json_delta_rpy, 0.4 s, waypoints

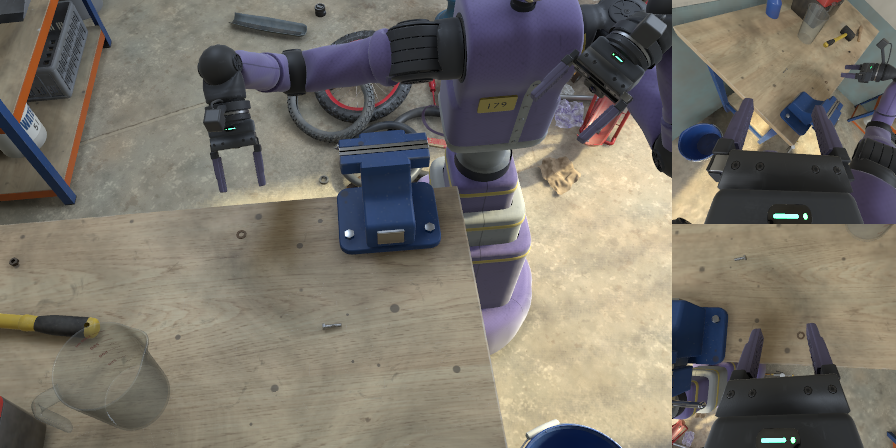R 243 -457 130, 74 7 -66, 12 -99 3, 50. L 307 -13 297, 48 -77 -41, -77 -60 22, 68. Camera 809 -273 874, -54 -5 -84, 5 100 -8

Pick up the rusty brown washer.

{"right": {"position": {"x": 14.1, "y": -25.8, "z": -81.6}, "rotation": {"roll": 0.9, "pitch": 3.5, "yaw": -10.7}, "grip": 0.65}, "left": {"position": {"x": 0.1, "y": 0.0, "z": -0.2}, "rotation": {"roll": -0.1, "pitch": -0.1, "yaw": 0.0}}}
